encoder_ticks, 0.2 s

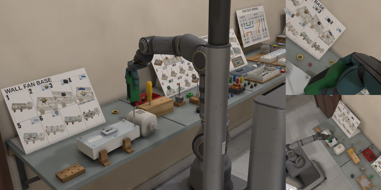R joints -26 -4 -35 101 -2 43 3, 501 -65 270, 4 3 -100, 98 -20 3, 36, tips 13 14 105, 19 62 106, 3 63 106. Torso joints 459. Base. Camera -447 729 703, 69 -62 -36, -68 -73 -5
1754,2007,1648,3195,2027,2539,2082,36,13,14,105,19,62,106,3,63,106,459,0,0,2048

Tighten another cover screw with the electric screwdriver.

1755,2007,1646,3196,2029,2538,2077,21,15,48,93,17,40,99,3,50,101,459,0,0,2048
